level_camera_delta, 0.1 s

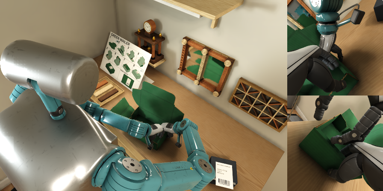R 128 975 606, 4 99 12, -80 -4 59, 6, tips 16 37 123, 21 58 124, 4 58 124. L 68 912 544, 5 100 2, -73 4 -68, 42, tips 15 -18 124, 21 -74 125, 4 -76 125. Base. Camera 1000, 0 73 69, 100 0 0

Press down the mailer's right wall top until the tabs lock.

R496502501501499501499t500501500i500503501m500499499 L494517505498499505504t500501500i500495501m500497500 B500500500
